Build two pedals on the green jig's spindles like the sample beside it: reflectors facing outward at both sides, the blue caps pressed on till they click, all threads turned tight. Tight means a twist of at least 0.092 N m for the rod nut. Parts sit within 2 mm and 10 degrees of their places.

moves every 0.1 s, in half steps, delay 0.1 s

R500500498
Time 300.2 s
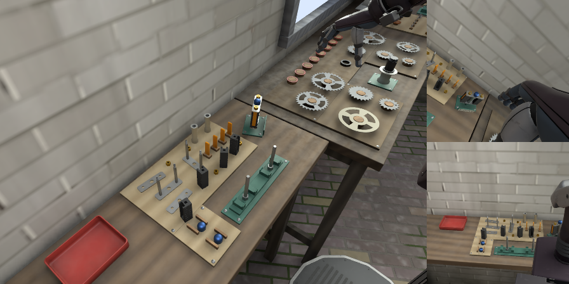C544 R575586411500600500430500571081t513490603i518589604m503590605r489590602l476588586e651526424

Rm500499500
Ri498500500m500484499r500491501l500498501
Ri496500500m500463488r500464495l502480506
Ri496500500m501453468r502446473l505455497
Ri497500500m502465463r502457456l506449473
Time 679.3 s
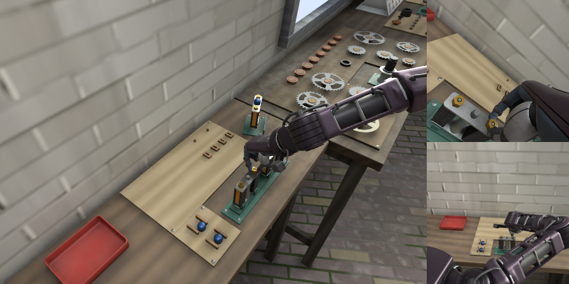C544 R527641371500600500428500569002t509528604i517547606m506538558r492534553l482534548e606571359

hold
Rt503500499i499500499
Rt501498499i499503499
Rt501496499i499505499
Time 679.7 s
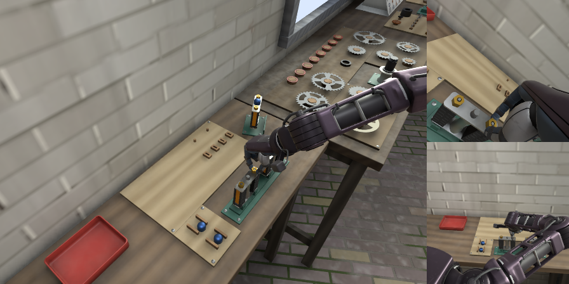C544 R527641371500600500428500569004t513527604i513549606m506538558r492534553l482534548e606571359

Rt499497500i500504500
Rt495498500i505502500
Rt491502500i509498500
Rt489505500i510495500
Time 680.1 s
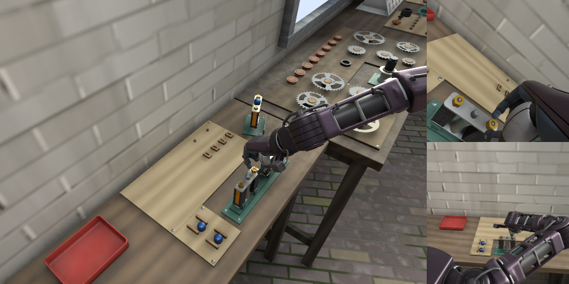C544 R527641371500600500428500569010t510523604i516553605m506538558r492534553l482534548e606571359

Rt493506500i506494500
Rt500507499i500493499
Rt507509499i496490498
Rt509510498i495490497
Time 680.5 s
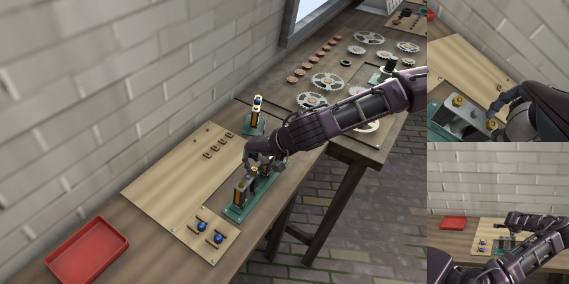C544 R527641371500600500428500569000t503530604i523546605m506538558r492534553l482534548e606571359

Rt508506500i496493498
hold
Rt508506499i496493497
Rt508507498
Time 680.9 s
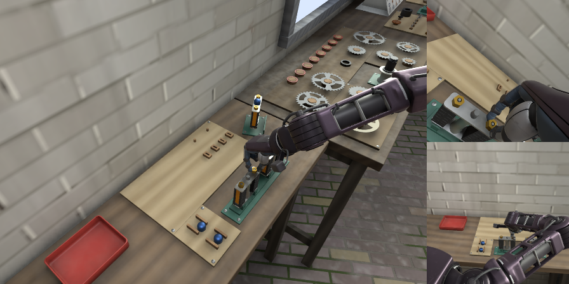C544 R527641371500600500428500569000t506531604i520546606m506538558r492534553l482534548e606571359

Rt509507497i497493496
Ri497492496
Rt508509496
Rt507510497i498491497
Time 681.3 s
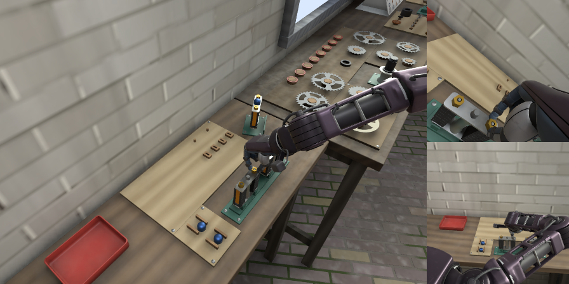C544 R527641371500600500428500569002t509528604i516548605m506538558r492534553l482534548e606571359

Rt506511497
Rt503499500i499502500
Rt502496500i499504500
Rt501495500i499505500
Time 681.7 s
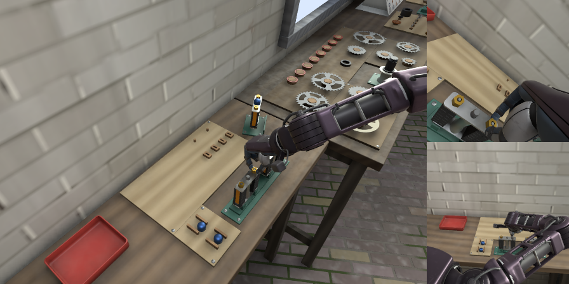C544 R527641371500600500428500569006t513526604i513550605m506538558r492534553l482534548e606571359

Rt497497500i502503500
Rt492500500i507500500
Rt489504500i510496500
Rt491506500i509495500
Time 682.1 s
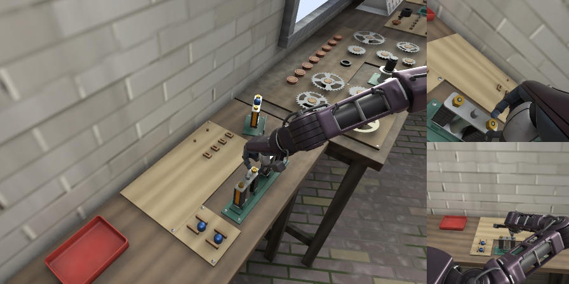C544 R527642371500600500428500569009t508524604i518553606m506538558r492534553l482534548e606571359

Rt497507499i503493499
Rt504509499i497491498
Rt508510498i494489497
Rt509506499i495493498
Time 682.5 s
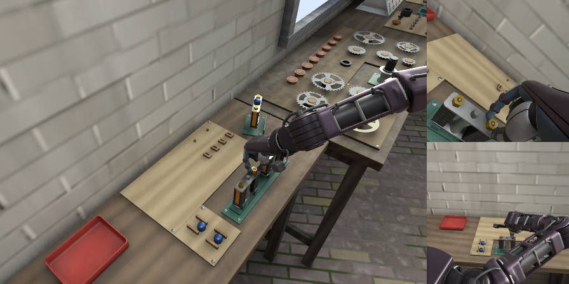C544 R527641371500600500428500569000t504531604i522545605m506538558r492534553l482534548e606571359

hold
Rt508506499
R500500498t508507498
Rt508508497i497493496
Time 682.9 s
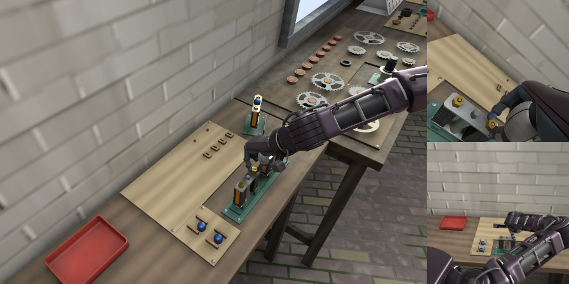C544 R526641371500600500428500569000t506530604i519546606m506538558r492534553l482534548e606571359

Rt509508497
Ri497492496
Rt508510497i498491497
hold
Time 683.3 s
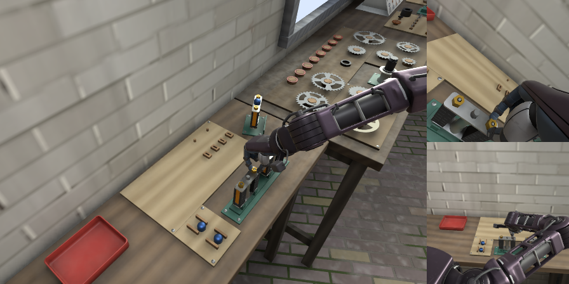C544 R527642371500600500428500569002t510528604i516548605m506538558r492534553l482534548e606571359

Rt503500500i498501500
Rt503497500i499503500
Rt502496500i499505500
Rt499497500i501504500
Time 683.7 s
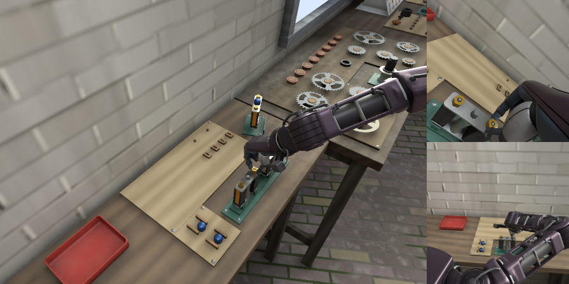C544 R526642371500600500428500569006t513525605i513550606m506538558r492534553l482534548e606571359

Rt494499500i506501500
Rt490502500i509498500
Rt490505500i510495500
Rt494506499i505494499
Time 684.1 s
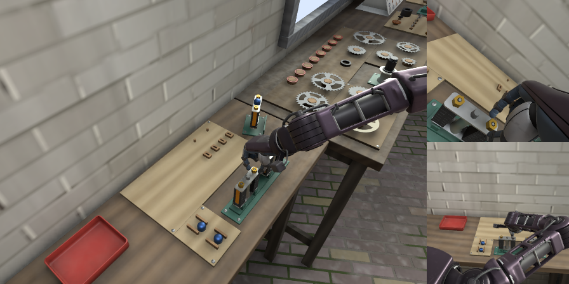C544 R526642371500600500428500569006t504525605i522551606m506538558r492534553l482534548e606571359

Rt501508499i499492499
Rt507510498i495490497
Rt509510498i495490497
Rt509506499i497494498
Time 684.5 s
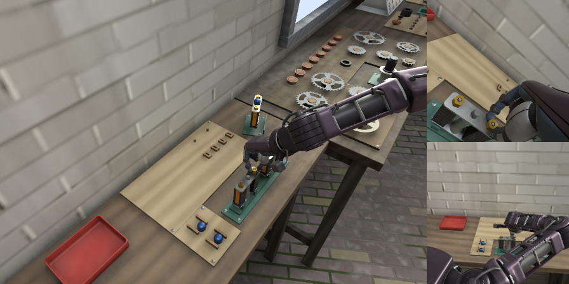C544 R526642371500600500428500569000t504532604i521545605m506538558r492534553l482534548e606571359

Ri497494497
Ri496493497
Rt509507498
Ri497492496
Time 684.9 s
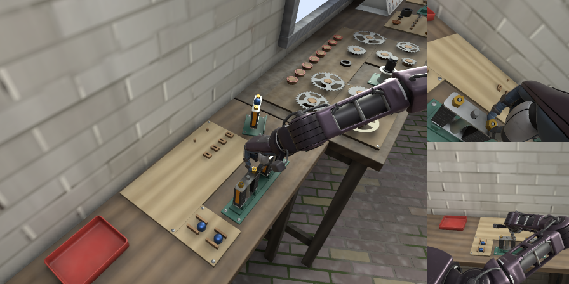C544 R526642371500600500428500569000t506530604i519546605m506538558r492534553l482534548e606571359

Rt509509497i497492497
Ri497491496
Rt508510496
hold
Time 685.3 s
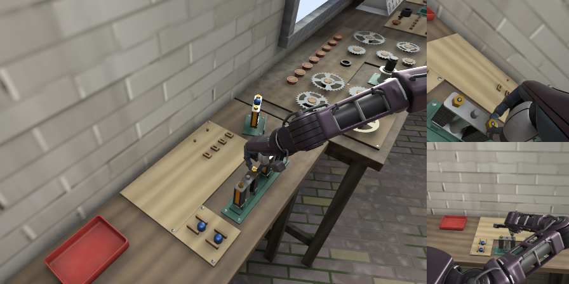C544 R526642371500600500428500569003t511527605i514548605m506538558r492534553l482534548e606571359

Rt502499499i499502500
Rt501496500i499505500
Ri500505500
Rt497498500i504503500
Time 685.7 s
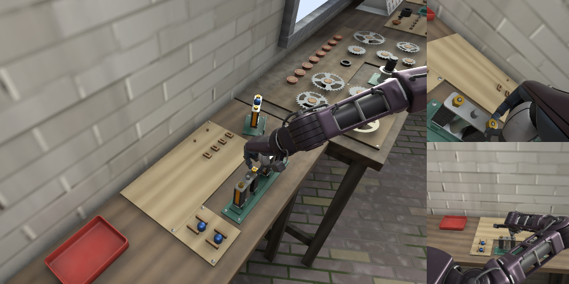C544 R526642371500600500428500569007t513525604i513551605m506538558r492534553l482534548e606571359

Rt492501500i508499500
Rt489504500i510496500
Rt492506500i507494500
Rt498507499i501493499
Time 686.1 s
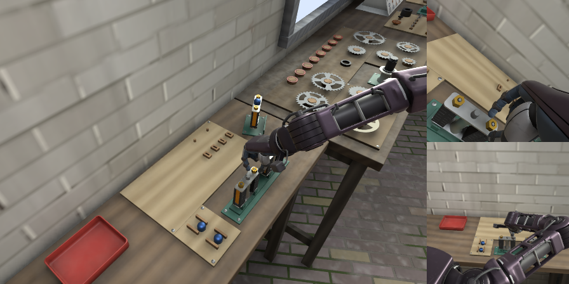C544 R526642371500600500428500569006t504526604i522550606m506538558r492534553l482534548e606571359

Rt505509499i496491498
Rt508510498i494490497
Rt509506499i496493498
Ri497494498
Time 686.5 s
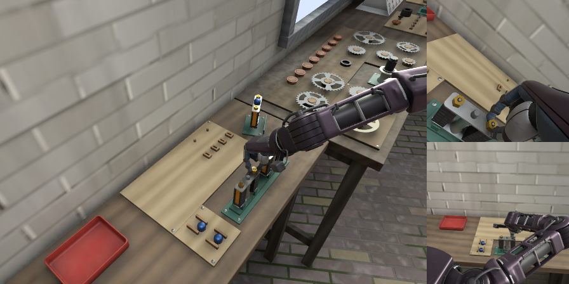C544 R526642371500600500428500569000t504531604i520545605m506538558r492534553l482534548e606571359

Rt509506499
Rt508507498i497493497
Rt508508497
Rt508509497i497492496
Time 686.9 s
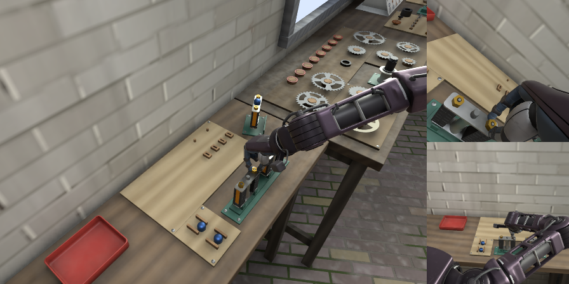C544 R526642371500600500428500569001t507529604i518547606m506538558r492534553l482534548e606571359

Rt508509497i497491496
hold
Rt507511496
Rt503500499i500501500
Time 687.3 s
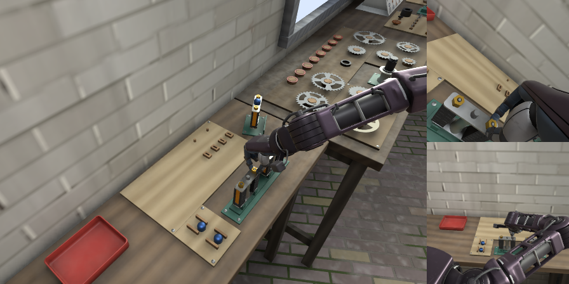C544 R526642371500600500428500569003t511527604i513548605m506538558r492534553l482534548e606571359

Rt502497499i499505500
Rt501496500i499505500
Rt498497500i502503500
Rt493500500i506501500
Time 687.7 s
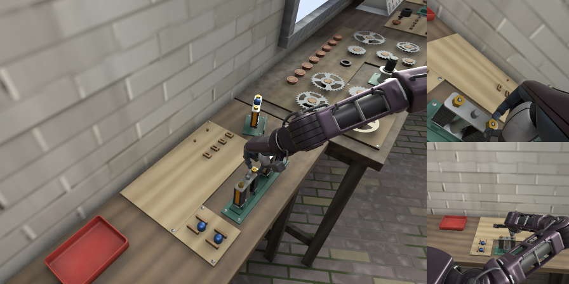C544 R526642371500600500428500569008t513524604i513552605m506538558r492534553l482534548e606571359

Rt490503500i510497500
Rt490505500i509495500
Rt496506500i505494499
Rt502509499i498492498
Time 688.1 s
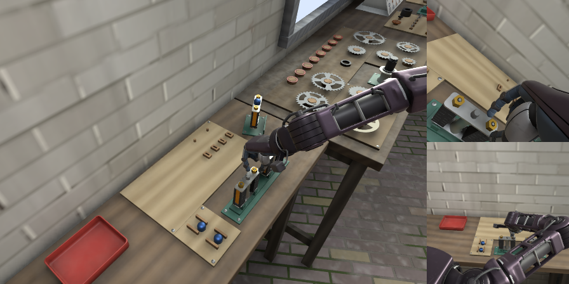C544 R526642371500600500428500569004t502527604i523549606m506538558r492534553l482534548e606571359

Rt508510499i495490497
Rt509507499i495492498
hold
Rt508506499
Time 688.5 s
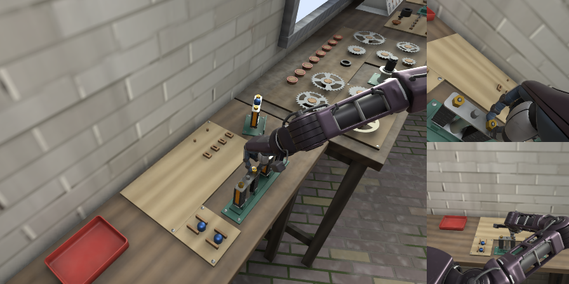C544 R526642371500600500428500569000t505531604i521545605m506538558r492534553l482534548e606571359

Rt508507498i497493497
Rt508507498i496493497
Rt509508497i496493496
Ri497492496
